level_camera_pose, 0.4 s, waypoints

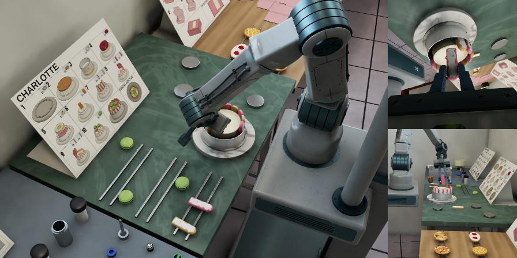R 56 917 875, 24 77 59, -81 -18 56, 22. Base. Camera 1065, 0 74 67, 100 1 0
R514729469524577559419482556022 B500500500

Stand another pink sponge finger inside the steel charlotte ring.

R514732469526577558422481559022
